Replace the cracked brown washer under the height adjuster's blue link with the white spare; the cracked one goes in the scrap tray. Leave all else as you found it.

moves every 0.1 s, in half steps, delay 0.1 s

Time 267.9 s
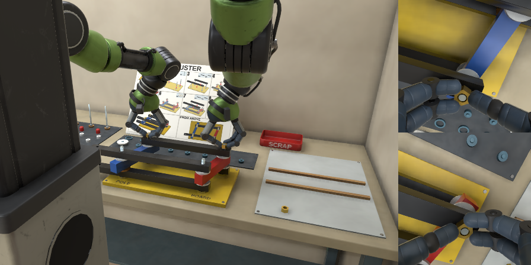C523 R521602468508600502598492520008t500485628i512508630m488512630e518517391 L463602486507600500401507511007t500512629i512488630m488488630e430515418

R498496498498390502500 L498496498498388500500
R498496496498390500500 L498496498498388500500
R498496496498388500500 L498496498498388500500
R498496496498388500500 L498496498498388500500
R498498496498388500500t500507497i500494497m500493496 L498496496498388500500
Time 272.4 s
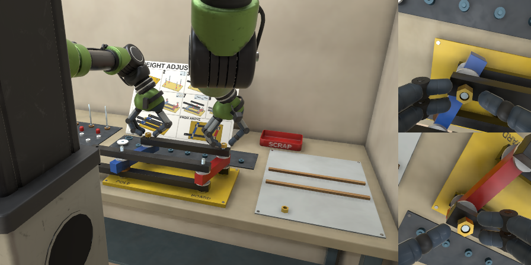C523 R521601468493600498404493473028t500477629i512522630m488522631e509522381 L463601486492600502596508473028t500523629i512479631m488478630e417521412

R500498498500600500500 L500498496498626500500
R500498498500600500500 L500498496498626500500
R500498496500600500500 L500496496498626500500
R500498496500600500500 L498496496498624500500
R500498496500600500500 L500496496498624500500
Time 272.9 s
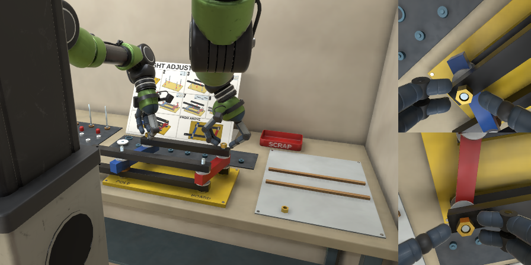C523 R521601468494600504410493542028t500477629i512522630m488522631e509517391 L463601486497600507538508408028t500523629i512479631m488478630e424514424

R500498496498600500500 L500498496498626502500
R500498496498600500500 L500498498500626502500
R498498496498600500500 L498498496500626502500
R500498498500600500500 L498498496500624500500
R498498498500600500500 L498498496500624502500
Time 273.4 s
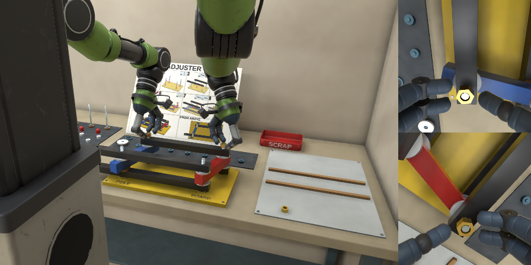C523 R521601468498600507460493591028t500477629i512522630m488522631e512513399 L463601486504600507452508412028t500523629i512479631m488478630e430510428

R498496498500600502500 L498498496500626502500
R498498496500600502500 L498496498500626502500
R498498498500600502500 L498498498500626502500
R500498496500600500500 L498498498500626502500
R500498498500600500500 L498498498500626502500
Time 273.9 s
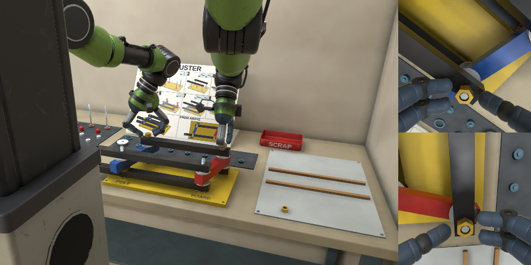C523 R520601468503600507529492595028t500477629i512522630m488522631e515512401 L463601486508600501402508482028t500523629i512479631m488478630e431514421

R500498496500600500500 L498498498502626500500
R500498498500600502500 L498500498502626500500
R500500498500600502500 L500500496502626500500
R500500498502596502500 L500500496502620500500
R498500498502578500500 L500500498502598500500
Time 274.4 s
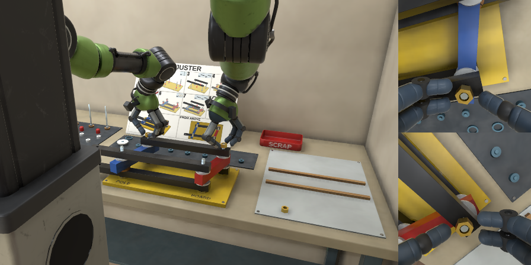C523 R521601468507600503584493553028t500477629i512522630m488522631e518515395 L463601486506600495425508565028t500523629i512479631m488478630e425520409

R500500498502556500500t500504500i500496500m500496500 L498500498502570500500t500496500i500504500m500504500
R498498498500532500500i500495500m500495500 L498498500502540500500i500505500m500505500
Rt500504500i500495500m500495500 Lt500495500i500505500
Rt500504500i500495500m500495500 Lt500496500i500505500m500505500
R500500498t500504500i500495500m500495500 Lt500496500i500505500m500505500
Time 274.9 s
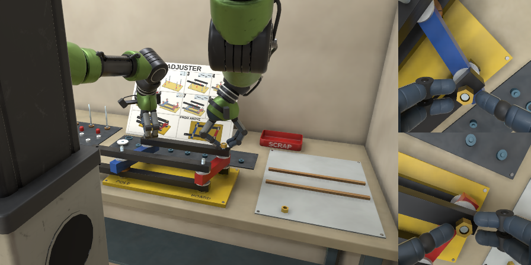C523 R521601468507600501598493517020t500481629i512518630m488518631e518518390 L463601486502600493464507593020t500519629i512483631m488482630e420523404

Rt500504500i500495500m500495500 Lt500496500i500505500m500505500
Rt500502500i500495500m500495500 Lt500496500i500505500m500505500
Rt500499500i500495500m500495500 Lt500501500i500505500m500505500
Ri500495500m500495500 Lt500501500i500499500m500505500
Ri500495500m500500499 Lt500498499i500501499m500500499
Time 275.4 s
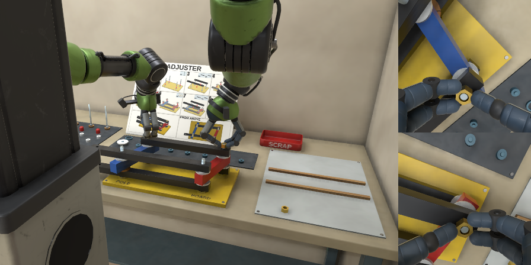C523 R521601468507600501598492517011t500484629i512511631m488511631e518518390 L463601486502600493465507593010t500516630i512489631m488489631e420523404

Ri500495500 Lt500494497i500502498m500500498
Rt500502499i500499499m500498499
Rt500504498i500498498m500496499 Lt500496498m500501499
hold
Li500503499
R498498496500490500500 L500498496500490500500
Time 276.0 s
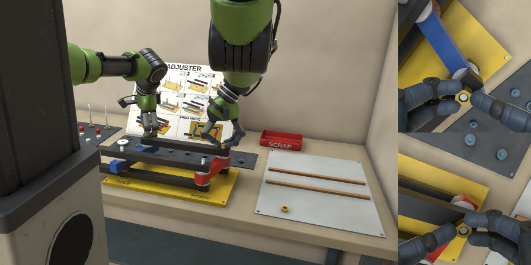C523 R521601469507600501598493517009t500483629i512508631m488510631e518518390 L463601486502600493464507593009t500514629i512488630m488489630e420523404

R498498498500476500500t500504498m500496498 L500498498500474500500m500502499
R498498498500452500500i500497498 L500498498500446500500
R498498498500430500500 L500498498500420500500i500503498
R498498498500414500500 L498498498500402500500
R498498498500406500500 L498498498500394500500t500496498m500503499
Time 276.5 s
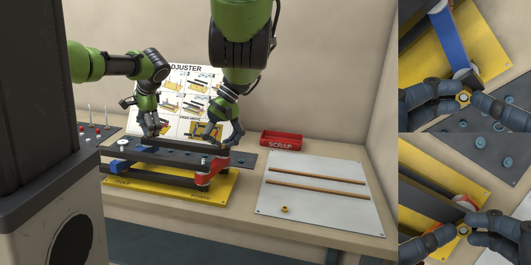C523 R521601468507600502594492533009t500483629i512509631m488509630e518516393 L463601486504600494448507585008t500514629i512489631m488489630e422522407

R498496498500404500500 L498498498500390502500t500495498i500504498
R498496496498404500500 L498496498500390502500
R498496496498404500500 L498496498500390502500
R498496496498404500500 L498496498500390502500
R498496496498402500500 L500496498500390502500
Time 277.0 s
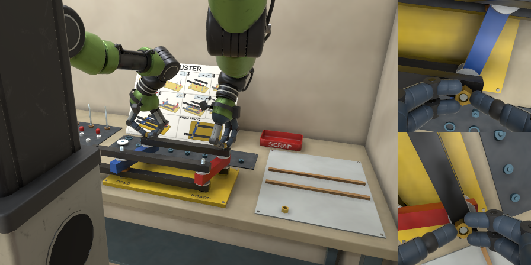C523 R521601469504600507548492587009t500483629i512508631m488509630e516512400 L463601486507600499402508519008t500514629i512489630m488489630e429517416

R500496496498404500500t500504498 L498496498500390502500
R500496498498404500500 L498496498500390500500
R500496498498404500500 L498496498498390500500
R498496498500402498500 L500496498498390500500
R498496496500402498500m500496498 L500496498498390500500
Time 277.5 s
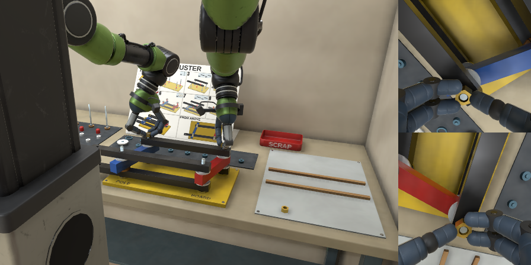C523 R521601469499600507482493598009t500483629i512509631m488509630e513511402 L463601486506600505417507444008t500514629i512489630m488489630e432511425

R498496496500404498500t500505498i500496497 L500496498500390500500
R500496496500404500500 L498496498500390500500
R500496496500404500500 L498496498500390500500
R500496496500404498500 L498496498500390498500
R500496496500404498500 L500496498500390498500
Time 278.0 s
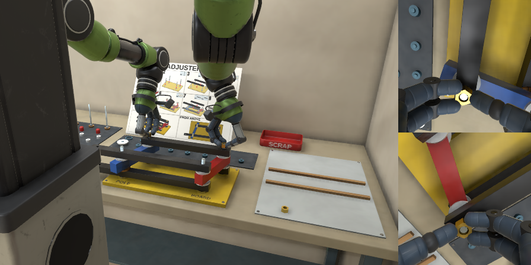C523 R520601469494600505424492564009t500484629i512509631m488510631e510515395 L463601486501600507481507402008t500514629i512489630m488489630e429510428

R500496498500404498500 L500496498500390498500
R500496498500402498500 L500496496500390498500
R500496498500402498500 L500496498500390498500
R500496496500402498500 L500496496500390498500
R500496498500404500500 L498496498498390498500
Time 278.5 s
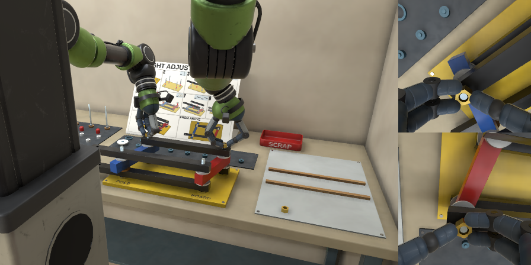C523 R520601469493600500400493501009t500484629i512509631m488510631e509520385 L463601486496600506555508417008t500514629i512489631m488489630e422516422

R502496498502404500500 L498496496500390500500
R502496498502404500500 L500496496500390500500
R500496498502404498500 L500496496500390500500
R500496498502404498500 L500496496500392498500
R500496498502404498500 L500496498502392498500m500504498
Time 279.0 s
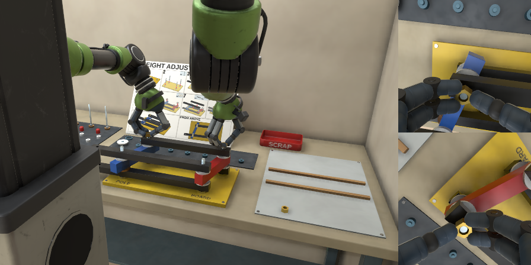C523 R520601468494600495423492437009t500484629i512509631m488510631e510523376 L463601486492600501598508480008t500514629i512489631m488489630e417521412

R500496498502406500500 L498496498502394498500
R502496498502424500500 L498498496502414498500
R502496498502446500500i500496498m500495497 L500498498502438498500
R500490498500468500500 L500492498502464500500
R500484498 L500484498t500497499i500503498m500503498
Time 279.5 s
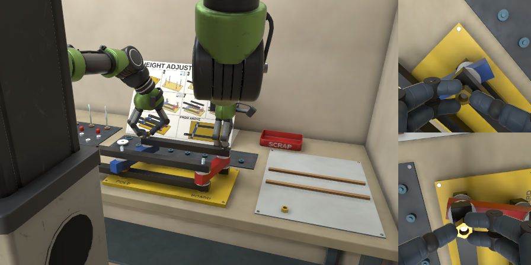C523 R520600468498600493471493405008t500484629i512509630m488510631e511525371 L463600486494600497589507545008t500514629i512489631m488489630e415524403

R500470498500494500500 L498470498
R500462498 L498462498
R498468496 L498468498i500503499m500502499
hold
hold
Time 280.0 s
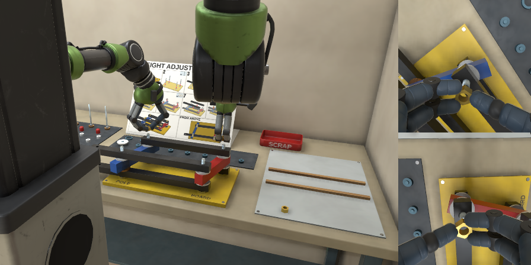C523 R521595468499600493478493403008t500484629i512508630m488510631e511525369 L463595486494600497585507552008t500514629i512489630m488489630e414524401

L500496498
hold
hold
R511498489500510500500 L476498494500496500500
R523498480500522500500 L451498489500492500500
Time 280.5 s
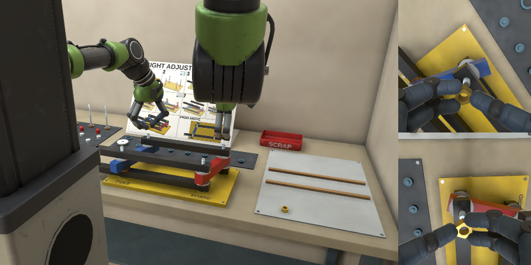C523 R520595468499600493478493403008t500484629i512508630m488510631e511525369 L463595486494600496585507552008t500514629i512489631m488489630e414524401

R540500467500536500500 L417498484500488500500
R553500456500544500500 L395500479500484500500
R564502446500550500500 L377500475500482500500
R570504441500552500500 L369502475500482500500
R575506437500550498500 L367506475500484500500t500496498i500504498m500503499
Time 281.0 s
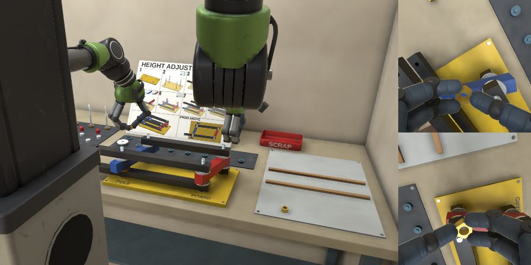C523 R529595462497600494455493411008t500484629i512508630m488510631e512526364 L447595483495600496580507559008t500514629i512489631m488489630e408526393

R577510437500544498500 L367510475500486500500
R574514439500536498500 L367516475500488502500t500495497i500505497m500504498
R570516441500528500500 L367520475500490502500
R562518446500520500500 L375522475
R553516456 L387524478
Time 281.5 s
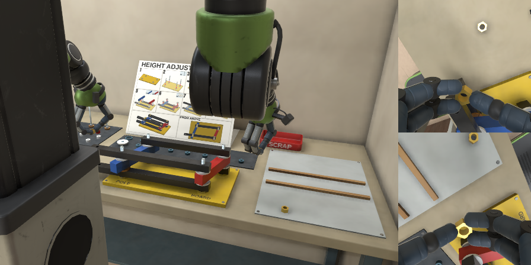C523 R542597451495600495432493427008t500484629i512508630m488509631e512527357 L422596479496600495574506566007t500514629i512489631m488489630e404527383

R541514465498506498500 L409520482
R530510474 L433516485
R517506485 L461510491
R509502493 L480504495
hold
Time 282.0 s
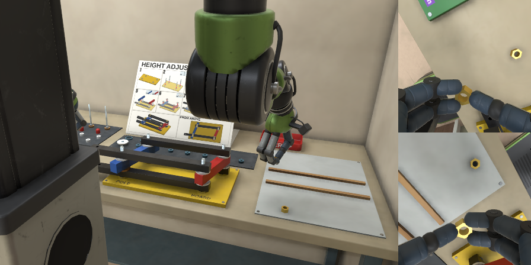C523 R552600443495600495427493432008t500484629i512508630m488509631e512527354 L402601475495600495573507568007t500513628i512489631m488489630e404527382

hold
hold
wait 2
R500502498 L500502498
R500514498e500516500 L500514498e500516502
R500532498e500534500 L500532498e500532502
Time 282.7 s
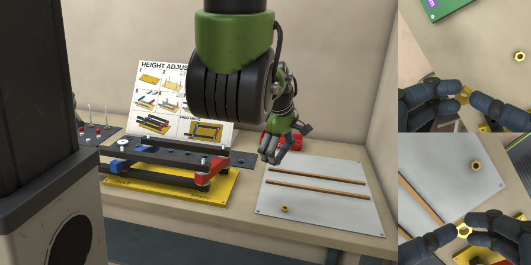C523 R553600443495600495427493432008t500484629i512508630m488509631e512527354 L401602475495600495573507568007t500513628i512489631m488489630e404527382

R500550498e500548500 L500550498e500548504
R500564498e500554502 L500562498e500554504
R500564498e500556502 L500564500e500556504
R500562498e500556502 L500562498e500556504
R500554498e500556500 L500554498t500496499m500505497e500556502
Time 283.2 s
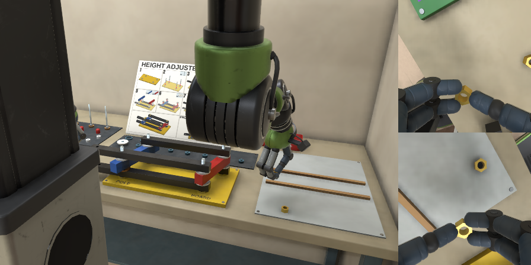C523 R553612442495600495427493432008t500484629i512508630m488509631e512535355 L401613475495600495573507568007t500513628i512489631m488489630e404536382

R500554498e500556500 L500554498e500556502
R500552498e500556500 L500552498e500556502
R500550498e500556500 L500550498t500497499i500504498m500503498e500556502
R500540498e498554498 L500540498e500554500
Ri500497499m500494497e500538498 Le500536500
